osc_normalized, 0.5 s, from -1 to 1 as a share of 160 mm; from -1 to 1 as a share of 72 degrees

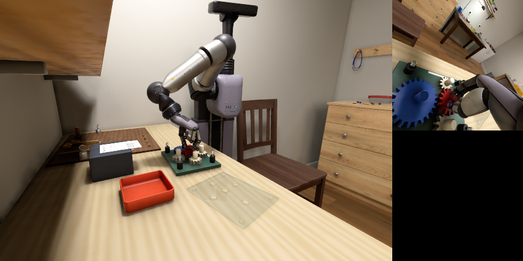R 396 -312 839, 0 0 -100, 53 85 0, 9, tips 13 28 104, 19 50 105, 5 49 105, -8 36 47. Base. Camera 945 -478 1043, -92 32 -25, 33 95 0

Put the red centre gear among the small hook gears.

[-0.004, 0.022, -0.011, 0.000, 0.000, 0.000, 1.00, 0.000, 0.000, 0.000, 0.000, 0.000, 0.000, 0.000, 0.000, 0.000, 0.000, 0.000, 0.000, 0.000, 0.000, 0.000]
